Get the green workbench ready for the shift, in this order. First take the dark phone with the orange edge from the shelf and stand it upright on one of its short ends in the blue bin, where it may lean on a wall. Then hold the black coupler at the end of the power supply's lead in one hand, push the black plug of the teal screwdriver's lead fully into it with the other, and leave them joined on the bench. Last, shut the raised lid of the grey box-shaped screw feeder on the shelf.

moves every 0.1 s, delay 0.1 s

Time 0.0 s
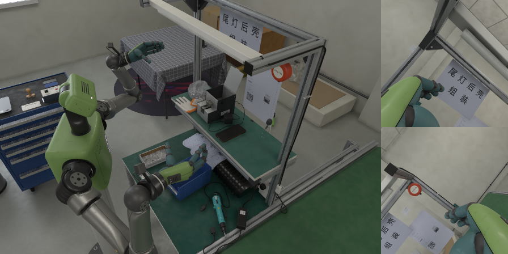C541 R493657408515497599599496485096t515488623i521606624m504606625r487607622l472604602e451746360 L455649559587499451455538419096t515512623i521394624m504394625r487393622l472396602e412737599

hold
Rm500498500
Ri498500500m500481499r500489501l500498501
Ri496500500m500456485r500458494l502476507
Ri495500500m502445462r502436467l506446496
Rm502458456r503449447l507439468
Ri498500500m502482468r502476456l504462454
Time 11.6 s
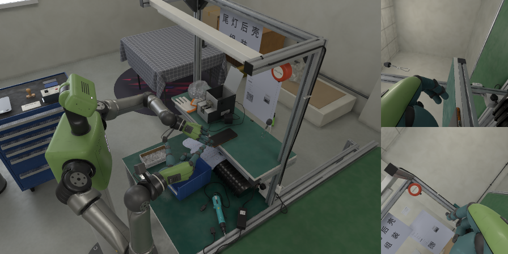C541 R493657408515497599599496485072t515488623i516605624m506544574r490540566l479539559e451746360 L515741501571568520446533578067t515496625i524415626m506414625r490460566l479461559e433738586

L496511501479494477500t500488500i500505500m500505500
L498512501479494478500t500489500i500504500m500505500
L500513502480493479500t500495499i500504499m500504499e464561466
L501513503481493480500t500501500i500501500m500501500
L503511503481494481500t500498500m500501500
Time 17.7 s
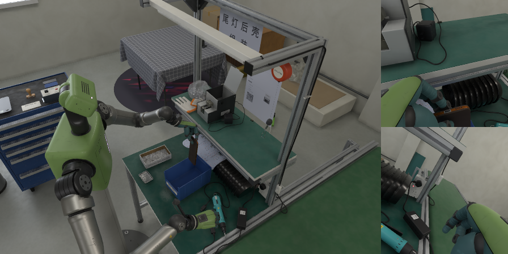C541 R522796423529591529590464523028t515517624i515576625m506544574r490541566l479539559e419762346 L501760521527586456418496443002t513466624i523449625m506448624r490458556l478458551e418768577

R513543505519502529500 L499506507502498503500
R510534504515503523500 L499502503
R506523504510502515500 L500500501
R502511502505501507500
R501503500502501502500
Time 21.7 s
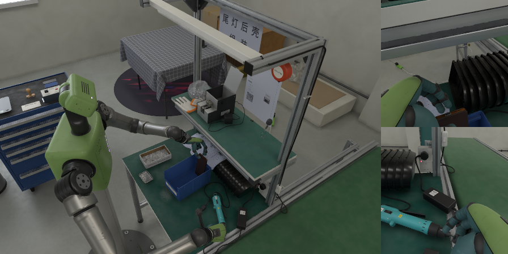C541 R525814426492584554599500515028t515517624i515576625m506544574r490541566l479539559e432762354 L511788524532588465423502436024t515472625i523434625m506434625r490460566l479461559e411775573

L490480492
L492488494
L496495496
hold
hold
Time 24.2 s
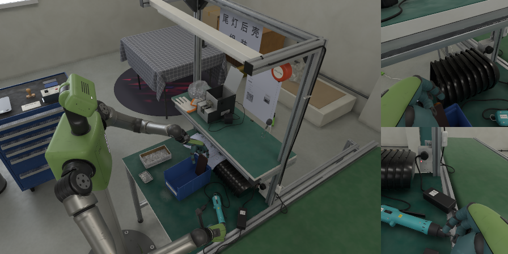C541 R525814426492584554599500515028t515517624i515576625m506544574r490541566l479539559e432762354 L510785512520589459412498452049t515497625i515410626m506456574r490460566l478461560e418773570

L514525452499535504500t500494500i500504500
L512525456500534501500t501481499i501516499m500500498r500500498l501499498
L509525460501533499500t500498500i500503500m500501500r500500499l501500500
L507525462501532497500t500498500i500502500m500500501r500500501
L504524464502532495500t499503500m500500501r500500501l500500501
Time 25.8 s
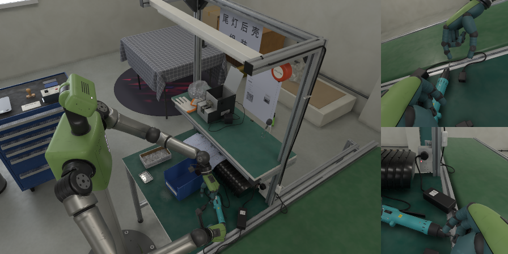C541 R525814426492584554599500515028t515517624i515576625m506544574r490541566l479539559e432762354 L516813467476595478431500572027t515483624i515424625m506456574r490460566l479461560e443768543

R498513505500499500500t500502500i500498500m500500499r500499500l500501500 L497514500i500504500
R499517505500498500500t500508499i501492499r500500499 L497517499500501500500t501496499i501505499
R499520506t500498500i500502500m500500501r500500501l500500501 L497520498t501486497i502514497m500500497r500500497l500500498
R498520506500499500500 L497521498t500498500i500503500m500500499r500500499l501500500
R498518505t500497501 L497519499t501491499i501509499m500500498r500500498l500500499
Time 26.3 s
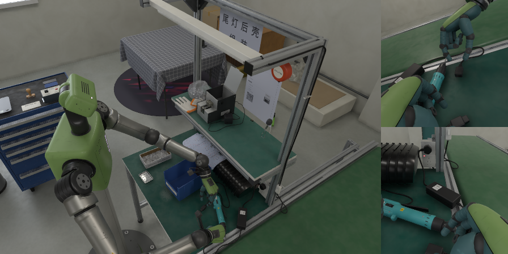C541 R525822429491584554599500517017t515524624i516569625m506544574r490540566l479540559e432765357 L515821467476595478432500573015t516474623i516432624m506457574r490460566l479461559e441770541

R499516503 L498516500t500507502i499493502m500500502r500500502l500500501
R500515502 L499514500t500506501
R500512501 L499512499
R500508501 L500508500
R500504500 L500504500
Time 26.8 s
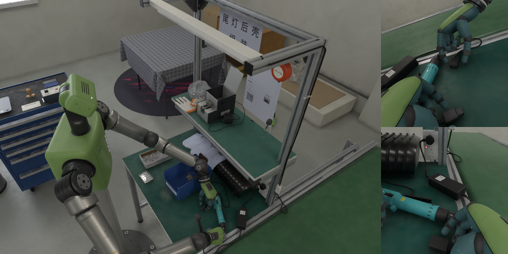C541 R524830431490584554598500518021t515521625i516572625m506544575r490540567l479539560e432768361 L514830467476595478432500573018t515476624i515430626m506457574r490460566l479461559e440772539

hold
Rt499501500 Lt499500500
Rt498501500
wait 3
R499502501t497501499
hold
Rt498504500i499499501 Lt499498501i499504500
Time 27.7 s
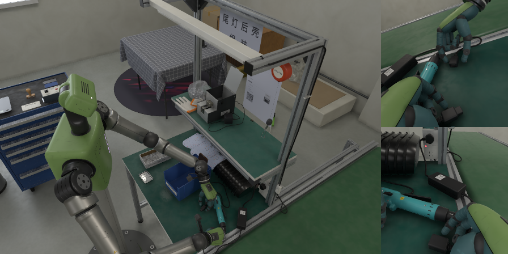C541 R524830431490584554598500517022t515521624i516572625m506544575r490540567l479539560e432769361 L514831467476595478432500573019t515477624i515429626m506457574r490460566l479461559e440773538

R500501500t499504500i499497500 Lt500496500i500506500
Ri500496500 Lt500495500i500506500
Rt500505500i500494500 Lt499494500i500507500
Ri500495500 Lt499494500i500506500
Rt499505500i500495500 Lt499494500i501507500
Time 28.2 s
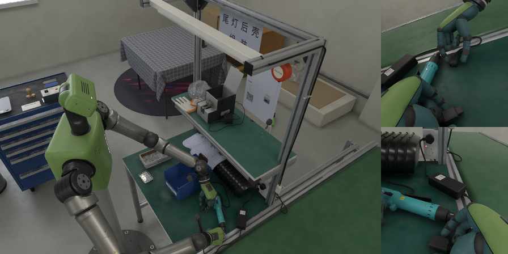C541 R524830431490584554598500517016t516524624i515567626m506544575r490540567l479539560e432769361 L514830467476595478432500573012t516474625i515437626m506457574r490460566l479461559e440773538

Rt499505500i500494500 Lt499493499i501507499
Rt499505500i500494500 Lt499493499i500504499
Rt499505500i501494500 Lt501482495i503516494m500500499r500500499l500500499
Rt500507498i502491497m500500499r500500499 Lt503466486i506531485m500500497r500500497l500500497
Rt501524491i504476490m500500497r500500497l500500498 Lt505456476i509541474l501500497
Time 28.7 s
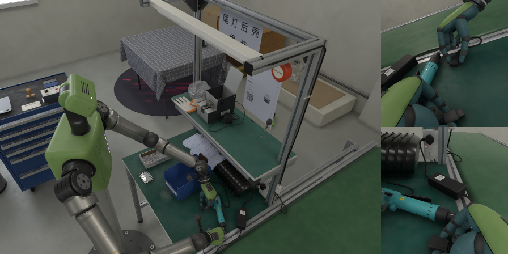C541 R524830431491584554598500517010t516528625i515562626m506544575r490540567l479539560e432769361 L514830467476595478432500573006t516470625i516442626m506457574r490460566l479461559e440773538

Rt504539482i507464480l501500497 Lt505457477m500500497r500500497
Rt505544477i509461476m500500497r500500497 Lt505457477i509541473m500500497r500500497l501499498
R500499500m500500497r500500497l501501497 L500498499i509542473m500500497l501499498
R500496500m500500497r500500497 L500496499t505459478m500500497r500500497l500500498
R499492500t504539481i508462478m500500497r500500497l501500498 L501492499500499500500t505462480i509541475m500500497r500500497l500500498
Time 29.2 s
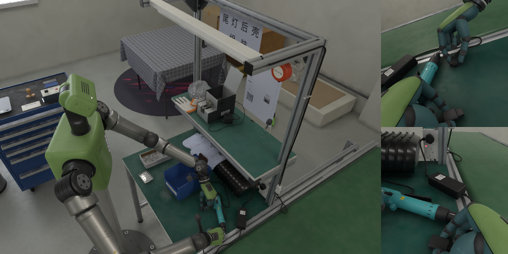C541 R524830431490584554598500517006t516531624i515561625m506544570r490540562l479540556e432769361 L514830467476595478432500573004t516467624i516441626m506456569r490460561l479460555e440773538

R498490500501501500500t502531487i506468484m500500497r500500497l500500498 L501490497499496500500t503469487i507535482m500500497l500500498
R494492500501504500500t501523491i505475489m500500497l500500498 L501492493498490500500t502477491i505528487m500500497r500499497l500499498e497501506
R490495501502506500500t501520493i504479492m500500497r500501497l500500498 L501496489498484501500t502481493i504524490m500500497l500499498
R488498501503507500500i504479492m500500497l500501498 L501497486497480501500t502480493m500500497r500499498
R488499501504508500500m500500497r500501498l500501498e486503492 L501498484497478501500i503523490m500499498r499499498l500499499
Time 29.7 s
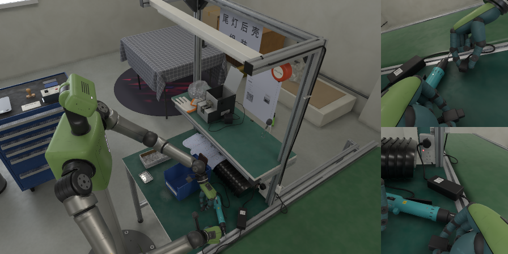C541 R521827431494583556599500511007t516530624i517561626m507544566r490540558l479540553e429768358 L515827463480594472420501560005t515469624i518441626m507456564r490459557l479459552e439773540

R487499502504508500500 L501499484497477502500
R487499501503508500500 L502499484497478502500
R488499501503507501500t503520494m500501499r499501499l500501499 L501499485497480501500t505478493i503522491r500498500
R490499502502506501500 L500500487498483501500t505473490i504526488
R494499503501504500500 L500500489498489501500t504478493i503522491
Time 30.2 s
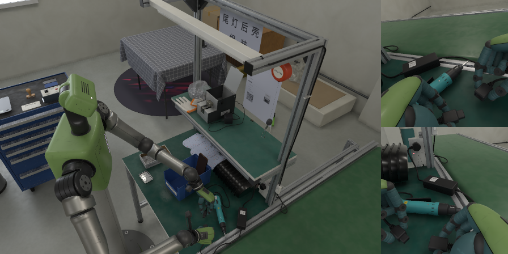C541 R515826432501579561600500498008t515530624i518561626m507544563r490541557l478541551e420771355 L516826455490592461404501526006t515470624i517442626m507455563r490458556l478458551e432780535

R497500504501503500500t504521493r500502499 L500500492499494500500
R500500504 L500501495t505478493
R500500504500500500500 L500500497
L500500498
hold
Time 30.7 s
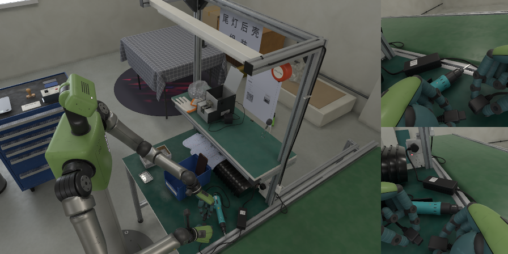C541 R514826434504578562600500493008t515530624i518561626m507545563r490543555l478542551e418774357 L516826451494591459401501515006t515469625i521442626m507455563r490457556l478458551e430782530

Rt505521493 L500500499t506478493i499523490
hold
hold
Lt505477492i502522491
hold
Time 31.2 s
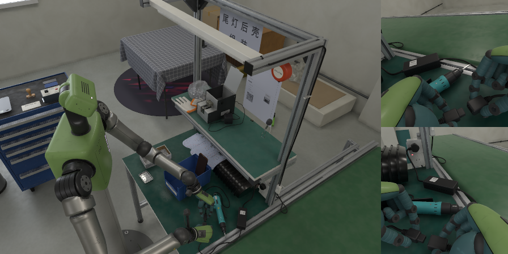C541 R514826434504578562600500493008t517529624i518561626m507545563r490543555l478542551e418774357 L516826450494591459401501516006t518470625i517442626m507455563r490457556l478458551e430782530

hold
hold
R500501501 L500500500499500501500t500478492i504521491
R501501501499501500500 L500500499498500501500
R501501501498501500500 L500500499497499501500
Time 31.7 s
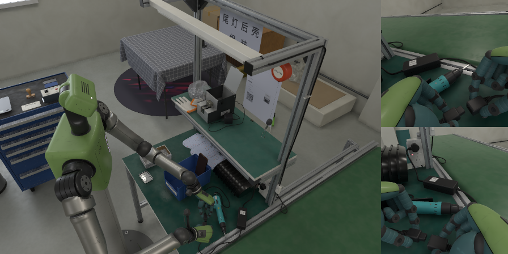C541 R514826434504578562600500493008t518529624i517561626m507545563r490543555l478542551e418774357 L516826450494591459401500516006t520469625i516442626m507455563r490457556l478458551e430782530

R501500501498501499500 L500501499496499501500
R501501501498501500500 L500501499496500500500t500479493i502523490
R501501501498501500500 L500501499496500500500
R501500501 L500501498497499501500
R500500502499500500500 L500501498498500501500
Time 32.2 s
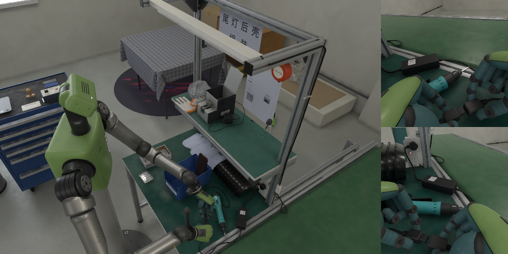C541 R515826434506581559600499491008t518529624i517561626m507545563r490543555l478542551e418776359 L516826449493587452401500515006t519469625i517442626m507455563r490457556l478458551e429783530

R500500501499500500500 L500500498
R500500501 L500500499
R500499501
L500501499
R499499502t503524492i502478491 L501501499
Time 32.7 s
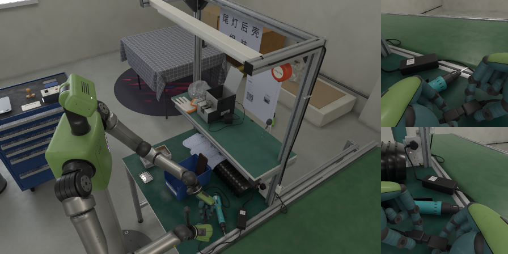C541 R515826435506581558600499491008t518529624i517561626m507545563r490543555l478542551e418776359 L516826449492587451401500515006t519469625i516442626m507455563r490457556l478458551e430783529

R499499501t504528489i503474488 L501501499t500474490i504526487
R499499501t504532487i505470486 L500501499500499500500t501470488i505530485
R499499501499501500500t504535484i507467483 Lt502466485i506534482
R499499502498502500500t503531487i506470486 L499500498502498500500t502470488i505530485r500500499
R500500503498503500500t503535484i507467483 L499499498502497500500t503466485i507533482
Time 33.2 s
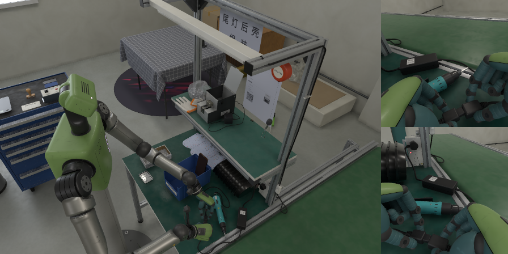C541 R514826435506582558600499491007t519530624i515560625m507545563r490543555l478542551e417777360 L516827448493587451401500514006t518469625i516442626m507455563r490457556l478458551e429783529

R500500503498503500500t503538481i508463479 L498499497502497500500t504462482i508537478
R499500503498503500500t504541478i509460476 L498499497502497500500t504459479i509540475
R499500503499503500500 L498498496t505458477i510542473
R500500504 L498499495501498500500
R500500504500501501500t505540479i509459475 Lt506459478i510543472
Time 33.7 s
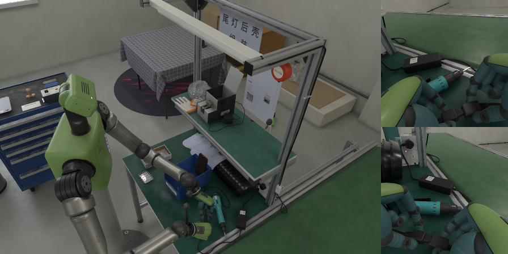C541 R514826436509584554599499485006t517532624i515561625m507545563r490543555l478542551e415779362 L516826448496589454400499509004t516467624i515440626m507455563r490457556l478458551e428784527

Lt506462480i510545471
hold
hold
L499499497499500500500
R500501502500501499500 L499499498499499500500
R499501501501502499500 L498500499499498500500
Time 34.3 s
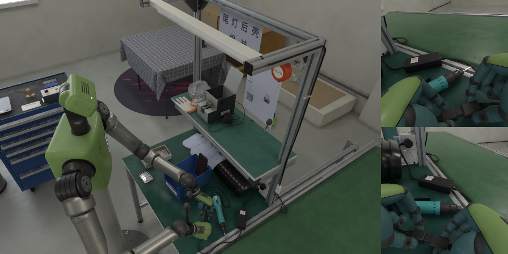C541 R514826436509584554599500484006t517532624i515562626m507545563r490543555l478542551e416780363 L516826448496589455400499507004t514466623i515439626m507455563r490457556l478458551e428784526

R499501500501502500500 L498500500
L499500500499499500500
R500500500500502500500 L500500501
L499500500500499500500
Lt507465483i510544473
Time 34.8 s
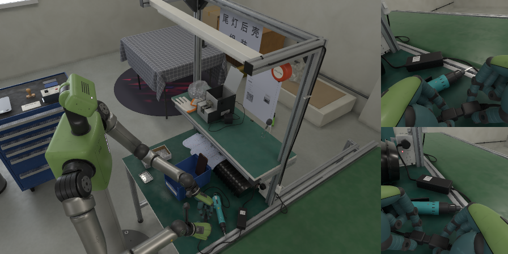C541 R514826435511583554598499481006t517532624i515562626m507545563r490543555l478542551e414781364 L515826448497588453400499505004t515466623i516439626m507455563r490457556l478458551e427785527

R501500500t504533485i508463480 Lt506472488i508538480m500499499l500499499
Rt502525490i506470486m500501498r500501499l500501499 Lt505480493i506531486m500499498r500499498
R501500500500499500500t501520493i504475490 Lt503482494i505528488r500499499
R501500501t502525491i505472488m500500499 Lt503475490i506530485m500501500
R500500502t503529488i503467484m500499501r500500501l501499501 L500500498500501500500t504468487i507532483r500500501
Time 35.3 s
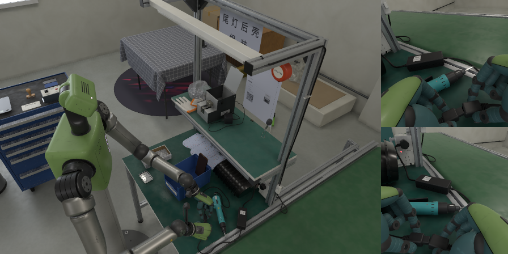C541 R514826435511583554598499481008t517531624i519562626m507546561r490544555l478543550e414781364 L515826448498589454400499504006t517469625i516442626m507454561r490456555l478457550e426785526

R499500503499499500500t506533485i498464480r500499501 L500500497501502500500t505462483i507534481m500500501l500501501
R499501502t509533486i503466482m500500501 L501499497t505463484i507532482
R500500502500499500500t509526490i504473488 Lt504470489i505526488
Rt508530487i505469485 L500499498t505466486i506530484
R500501502t507535484i507466482 Lt506463483i508534481
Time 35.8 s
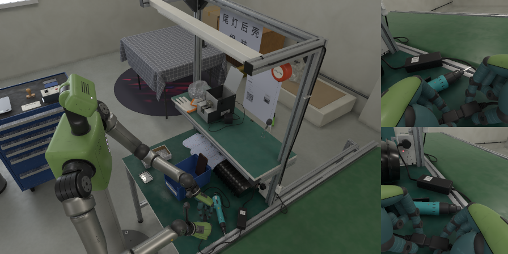C541 R514826436511584554598499482008t515530624i515561625m507545562r490543556l478542551e415781364 L515826448497589455400499506006t516470625i516443625m507455562r490456556l478458551e427784526

Rt506538481i508463479 Lt506460480i508538477l501500500
Rt507541478i509460475 Lt507456477i510541474
Li510541473
hold
Rt507540479 Lt507458478
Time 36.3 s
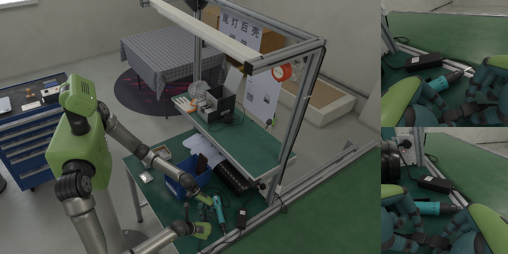C541 R514826436510584554598499483007t517531624i515561625m507545562r490543556l478542551e415780364 L515826448497589455400499506005t516469625i516442626m507455562r490456556l478458551e427784526

R500501503 L499501497
R500502503500499500500 L499502497500502500500
R501504503500498500500 L500504496
R501505504500497500500 L500505496500503500500
R500505504 L499504495
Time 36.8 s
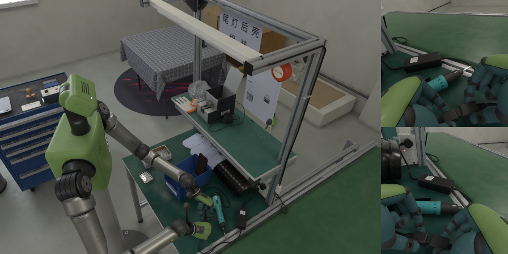C541 R514827436510584554599499484007t517532624i515562625m507545562r490543556l478542551e415780364 L516827448496589455400499507005t516468624i516441626m507455562r490456556l478458551e428784526

R500504505500499500500 L499503495
R500504506 L499504494
R500504507 L498504493
R500503507 L498503493
R500503507501501500500e502502504 L497502492499500499500
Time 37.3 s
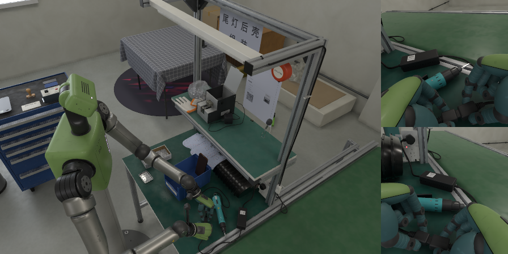C541 R514829437508584553599499486006t515532624i515562625m507545562r490543556l478542551e416780364 L516830447495589456400499509005t514468624i516441626m507455562r490456556l478458551e428784525

hold
L497500493499500500500t511461479i511544471
L498500493
hold
hold
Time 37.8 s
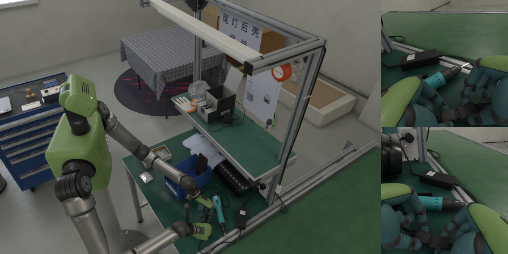C541 R514830437509584553599499485006t514532623i515562625m507545562r490543556l478542551e416780364 L516830447497590456400500508004t512466623i515440626m507455562r490456556l478458551e428784525

R500500507501501500500 L497500493499499500500
R499500507501503500500 L496500493499497500500t512462480
R498499508501505500500 L495500492499495501500
R498500509502506499500 L495500491498494501500
R498500509502505499500 L496500491498495500500
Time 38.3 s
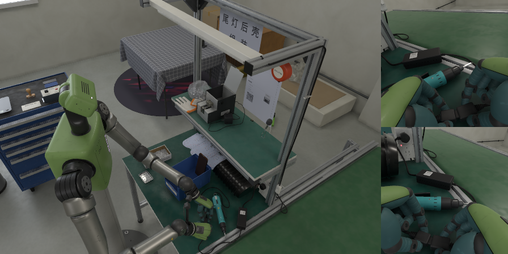C541 R514830437511585552598499480006t513533623i515562625m507545562r490543556l478542551e415782366 L515831447498590456400500503004t512466623i515439626m507455562r490456556l478458551e426785523

R499500510501504500500t512538480i510457475 L496500490499496500500t514463481
R499500511501503500500 L496500489499497500500
R499500511501503500500 L496500489499498500500t509461479i510545473
L496500489499499500500
R499500510t508538480
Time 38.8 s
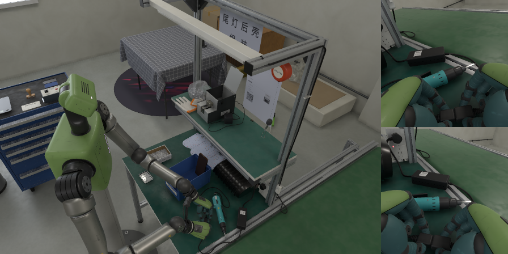C541 R514830438516585551596499471006t513533623i515563625m507545562r490543556l478542551e412786370 L515830446502590456400500495003t510464623i515438626m507455562r490456556l478458551e424787521

R499500510502500500500 L497500490498500500500
hold
hold
hold
R500500507501497499500 L497500493499503500500
R500500505501496499500 L498500495499504500500
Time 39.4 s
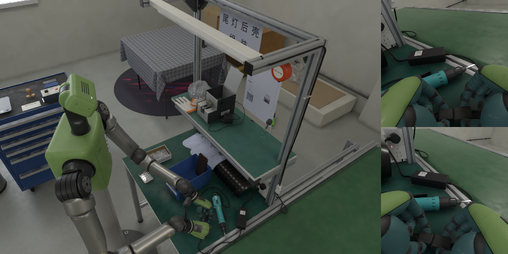C541 R514830438516584551595500470005t512534623i515564626m507545562r490543556l478542551e411786371 L515830445503589455400500493001t508462622i515436626m507455562r490456556l478458551e423787520

R500500503501496500500 L499500497499504500500
R501500500501495500500 L500500499499505500500
R501500498501495500500 L500500501499505500500
R501500497501496500500 L501500503499505500500
R500500496500496500500 L501500504500504500500
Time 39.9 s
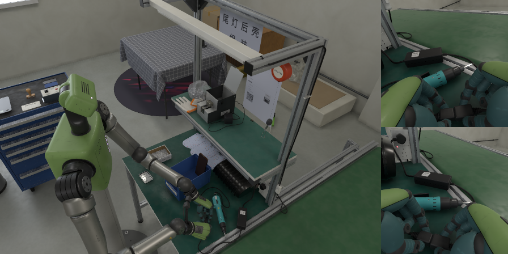C541 R514830438513584553597499477006t515533623i515563626m507545562r490543556l478542551e413784368 L515830446500589454400500500002t511462622i515436626m507455562r490456556l478458551e425786522

R500500496500497500500t504536482i509459478 L501501505t507464480
R500501496t503537481i509458477 L501501505501501500500
R501501496t502538479i509457475
hold
L501501504500500500500
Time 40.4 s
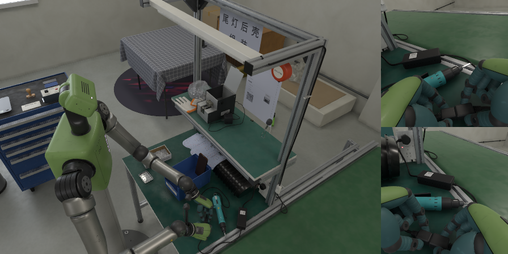C541 R514830437511583554598499481006t517533623i515563626m507545562r490543556l478542551e414782366 L515830447498589454400500504002t513463623i515436626m507455562r490456556l478458551e426786524

Lt505464480
hold
hold
R500500497 L501501503
R500501498 L501501502t504464480
R501501499 L500501501
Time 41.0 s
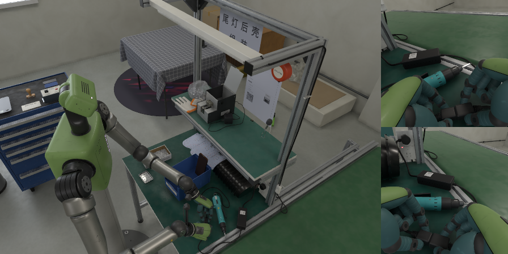C541 R514830437511583554598499481006t516534623i516563626m507545562r490543556l478542551e414782366 L515830447498589454400500504002t513463623i515436626m507455562r490456556l478458551e426786524

R501501500t500530486i506465483 L500501500t502472486i507538482
Rt500511497i502487497 Lt501490496i502514496
Rt501500500i500501500 Lt501501500i500499500
Rt501499500i500502500 Lt501501500i500498500
Rt501499499i500502499 Lt501501500i500498500
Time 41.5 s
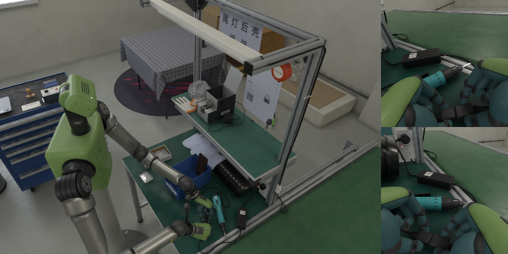C541 R514830437511584554598499480008t516532624i516564626m507545562r490543556l478542551e414782366 L515830446498589454400500504004t512465623i515436627m507455562r490456556l478458551e426786524

R500500500t500499499i500502499 Lt500501500i500498500
Rt500494500i500505500m500499502r500499501l500499501 Lt501506500i500495499m500500502r500501501l500501501
Rt499489501i499509500m500499506r500499502 Lt502513501i500491499m500503504r500500503
Rt499491501i499506500m500500507r500498506l500498505 Lt502511501m500502507r500501505l501502505
Rm500500506r500499504 Lt502508501i500498499m500502508r500502507l501501504
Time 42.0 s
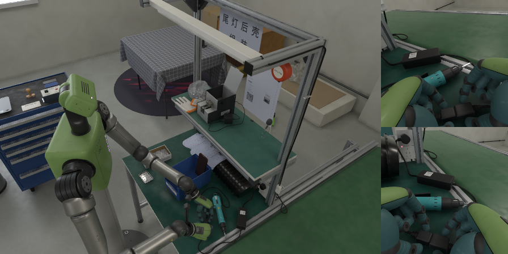C541 R514830437511584554598499481017t516526623i515571626m507544564r490542557l478541551e414782366 L515831447498589454400500504013t513471623i515429626m507455564r490457557l478459551e426786524

R500499500m500500506 L500499500t501505501i500502500
R500494500m500499505r500498503l501499503 L500494500m499499505r500501502l501502503
R499487499r500498503l501499503 L500487501t500501500r500500502l500501503
R498478497r500499503 L499478502t500499500e504497508
R497471495r500500502l500500502 L498471502t500498500m500500501
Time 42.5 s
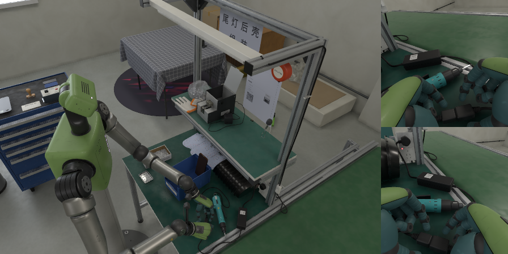C541 R514827437511584554598499481023t515520624i515574625m507544574r490539563l479539557e414782365 L515828447498589454400500504023t515480624i515428626m506457573r490459564l479462557e426785524

R493467492 L495467503r500501501l500500501
R490467489r500501501 L491467504l500500501
R491475491r500501501e498487483 L492475503r500501501
R495486495 L496487501
R499495497 L499495500
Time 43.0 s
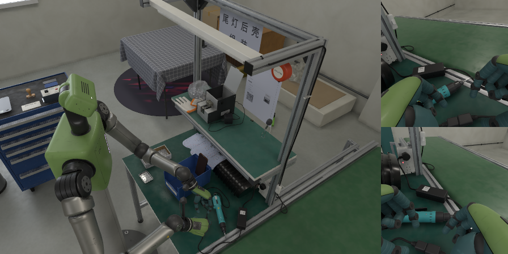C541 R510811433511584554598499480023t515520624i515574625m507543574r490540565l478539559e413776357 L512812448498589454400500504021t515478624i515428626m506457574r490460566l478461559e427785529

R500499499
L500500500
hold
R500499500t500496500i501503500 L500499501t500503500i500498500
R498497498t500491500i501509500 L501493504500500499500t500508500i500492500
R496494495t500486500i500514500 L501485508501500498500t500514500i500487500
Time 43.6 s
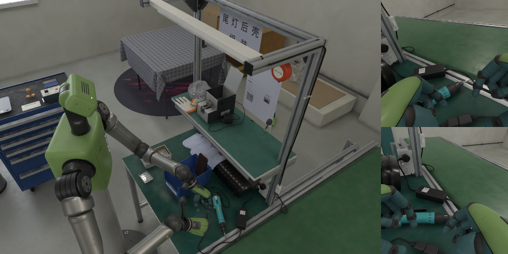C541 R510810432511584554598499480024t515520624i515574625m507543574r490540566l478539559e413775356 L511810448498589454400500504021t515479624i515427626m506457574r490460566l478461559e427784529

R492489491t500487500i500512500 L502472516501501495500i500489500
R488484487 L504460523501501493500e508490527
R485481484 L505451529502500491500e510486532
R485479482 L505446532502500490500e509486530
R484478482500499500500 L504444533502500490500
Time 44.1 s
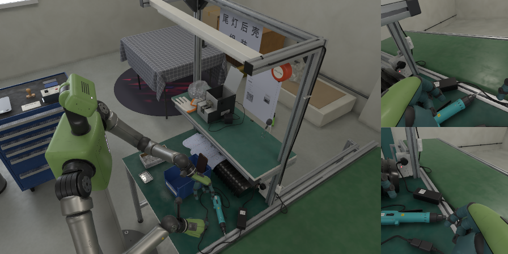C541 R505803426512584554598499480047t515504624i515589625m507544574r490540566l478539559e409770349 L513793458508590456401511505042t515492624i515414626m506457574r490460566l478461559e430781539

R484477482 L504444534502499490500
R484478482 L505444534503498490500
R485479483 L505445535503498491500
R488483487 L505445535503497491500
R492488491 L506446536504496490500e510477522
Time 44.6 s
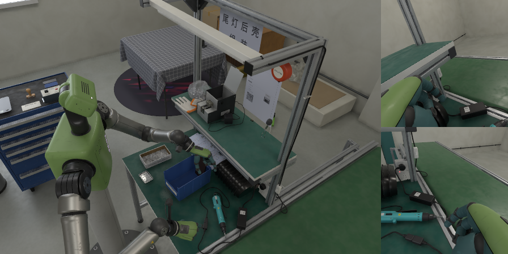C541 R496791416511584554598499481047t515504624i515589625m507544574r490540566l478539559e402758337 L517763477525588461404529504042t515492624i515414626m506457574r490460566l478461559e434772552

R496494494 L506449536504495491500e510476521
R498498497 L507448537504494491500
L508450537505493492500
L508451538505492492500
L509453540505490492500
